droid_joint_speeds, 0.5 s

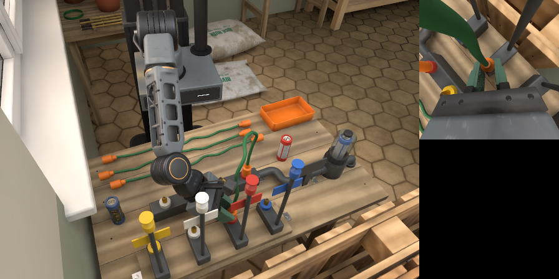R joints 5 57 70 59 51 -108, 688 69 81, 31 64 -70, 90 -43 1, 22. Torso joints 463. Base. Camera 1049 -69 752, -66 17 -73, 23 97 1

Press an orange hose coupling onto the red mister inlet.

[0.00, -0.03, 0.02, 0.01, 0.01, 0.01, 0.59, 0.002, 0.000, 0.000, 0.000]
